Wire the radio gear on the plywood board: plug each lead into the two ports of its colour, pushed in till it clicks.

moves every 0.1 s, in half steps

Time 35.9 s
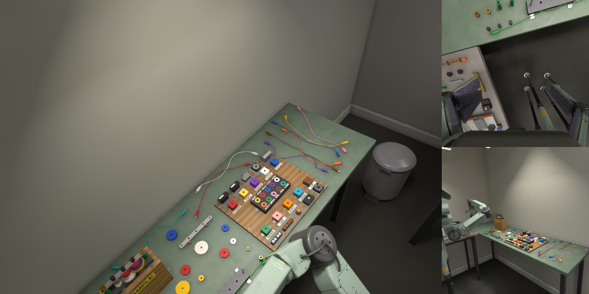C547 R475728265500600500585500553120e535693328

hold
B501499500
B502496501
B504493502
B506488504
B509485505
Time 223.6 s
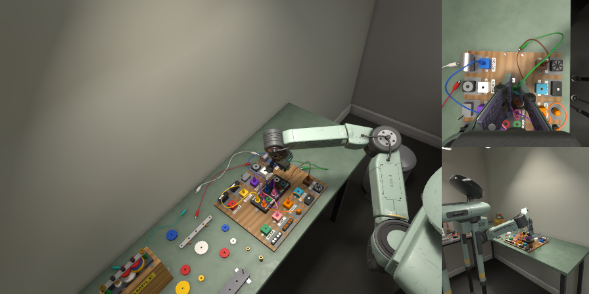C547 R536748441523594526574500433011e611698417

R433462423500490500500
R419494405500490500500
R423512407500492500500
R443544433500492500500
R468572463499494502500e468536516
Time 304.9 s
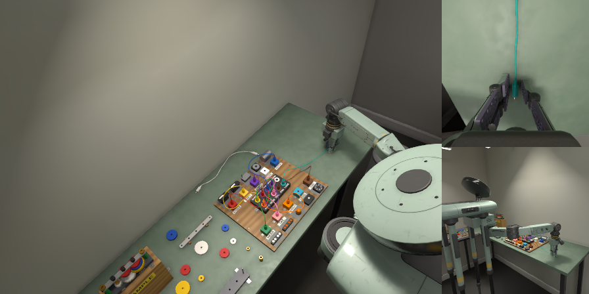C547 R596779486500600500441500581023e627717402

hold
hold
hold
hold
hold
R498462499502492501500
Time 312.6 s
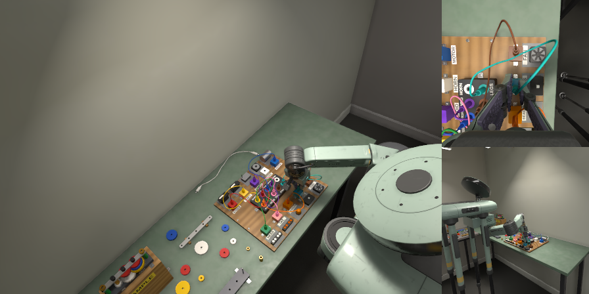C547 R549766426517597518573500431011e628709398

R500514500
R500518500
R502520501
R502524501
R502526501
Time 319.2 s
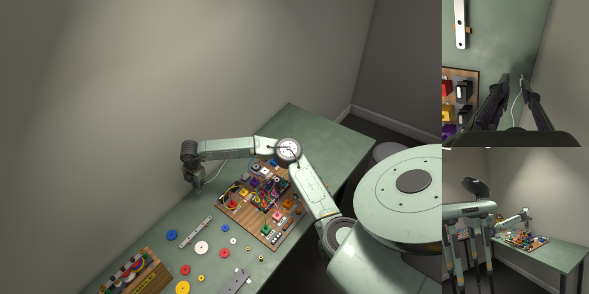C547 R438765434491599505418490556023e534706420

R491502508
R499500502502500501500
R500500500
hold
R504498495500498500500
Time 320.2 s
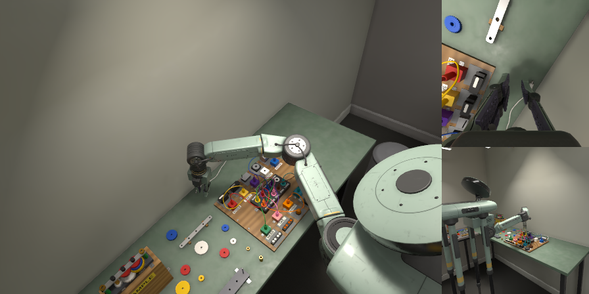C547 R447763427492600502403492521023e541705422

R524496486498406493500
R526496490501406493500
R526498495501406493500
R525498504502404494500
R522498514502406494500
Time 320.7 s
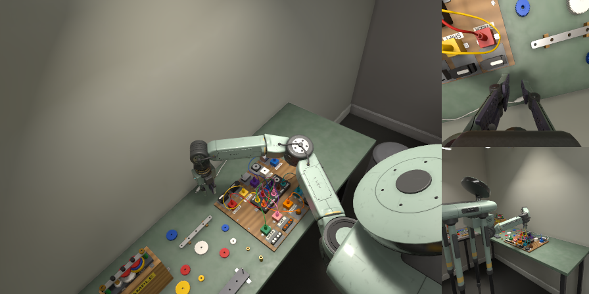C547 R453762426498600499419497442023e544709424

R517500518505404494500
R511500521505404496500
R503502522505406496500
R498502526507406498500
R492504524506404499500
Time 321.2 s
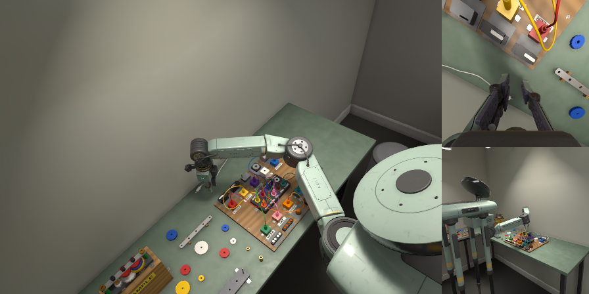C547 R454762432500600503490503401023e544711425

R489504524507404501500
R484504523506406502500
R480504522506406502500
R479506524506406502500
R476506524506410505500
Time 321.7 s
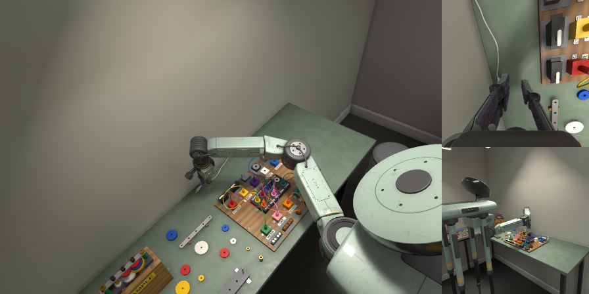C547 R450764438495600506567508427023e542715425

R470508530504434505500
R466508531502462501500
R476506522
R491502508502496501500
R502500501502500501500
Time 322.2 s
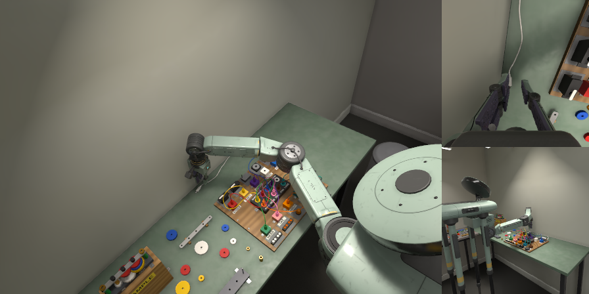C547 R444765443491599506583510445023e538717424

hold
R502500497
R522494479500506500500
R542488459500518500500
R543490457497548498500
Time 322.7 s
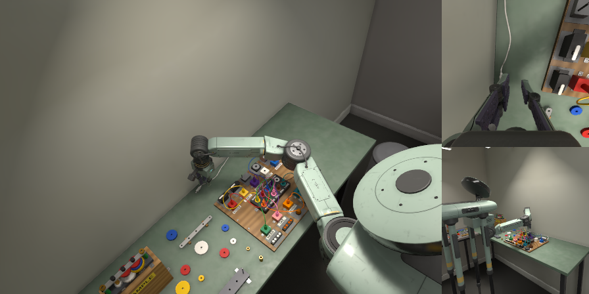C547 R450763437492599507578510438023e543716426

R530494468495576496500
R520496475494590495500
R517494475492594497500e501492498
R512496474494594498500
R510498475493594499500
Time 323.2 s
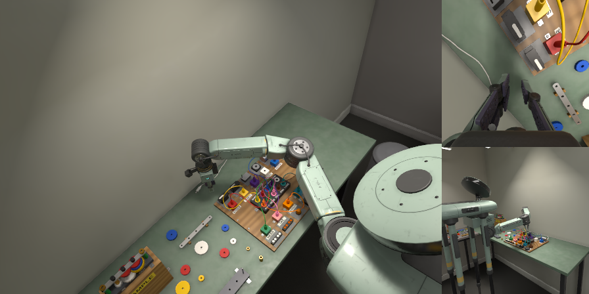C547 R454762431499600505518505402023e545713425

R502498474493594499500
R496498476492594501500
R487500477493594502500
R483500482495592504500
R480500490495596504500
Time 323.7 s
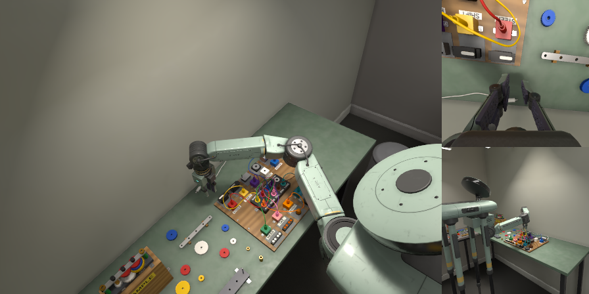C547 R452762425499600499433499426023e543710424

R476502499496594505500
R475504506496594505500
R474504508498594506500
R476504514498594506500
R477504517499594507500
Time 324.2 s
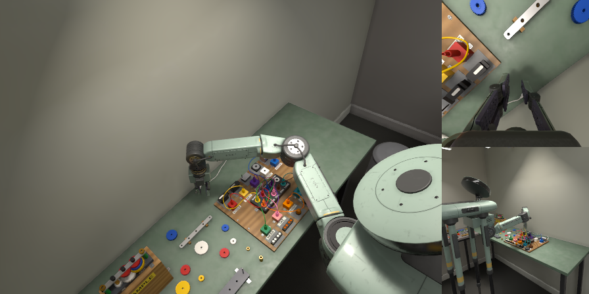C547 R446763427493600500400493500023e540707423

R477504520502594507500
R476504522502588507500
R470506530502564504500
R467508533500534503500
R476506522500514500500
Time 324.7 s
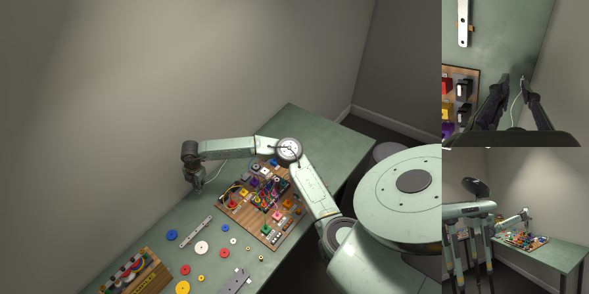C547 R439764433491599505415490552023e535706420

hold
hold
hold
R523496480500492500500
R545492459500482500500
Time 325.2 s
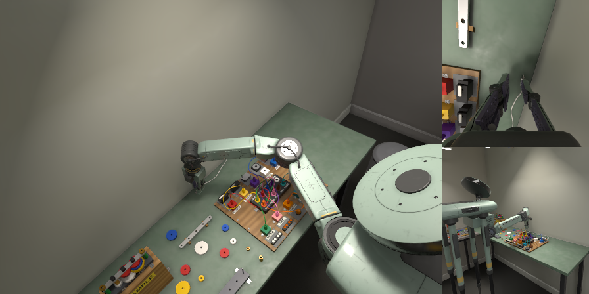C547 R441764432491599505415490551023e535706420

R546490460500454497500
R535492471499424494500
R527498481498408493500
R527496485498406493500e514522511
R526496490501406493500e511520509
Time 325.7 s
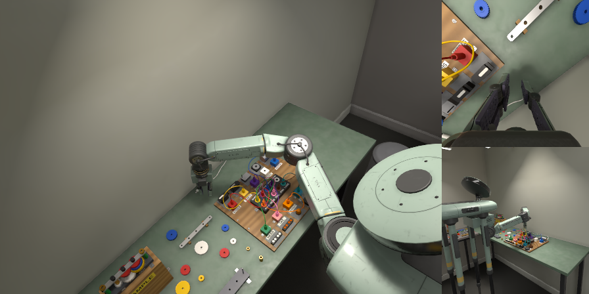C547 R450762425494600499401494485023e543707423

R525498497503404492500e508516506
R524498506503406492500
R521498512502406494500
R515500519504406495500
R510502523505404496500
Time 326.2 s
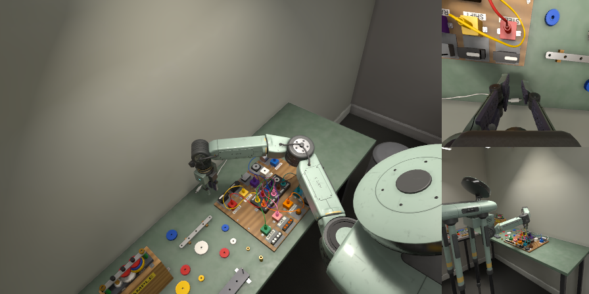C547 R455762428499600501445500416023e545710425

R503502525507406498500
R496502525507406498500
R490504525507404498500
R487504523508404499500
R484504523507406501500
